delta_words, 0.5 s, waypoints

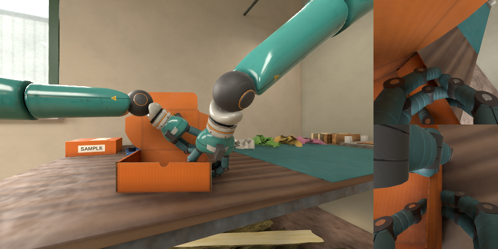R 53 132 358, -13 81 57, 99 10 8, 12, tips 0 -16 144, 12 13 145, -12 14 145. L 50 79 402, 76 59 26, 62 -57 -54, 0, tips 0 13 145, 12 -1 144, -12 12 135. Base. Head 0 0. Camera 162, 0 0 100, 100 0 0

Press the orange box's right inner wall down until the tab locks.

R down 13 near 1 tipnear 1 cw 2 tipright 3 close 12t500519492i500484494m500485495 L right 1 down 33 near 4 tipnear 1 cw 1 tipleft 2t500497499i500497502m500480511 B500500500
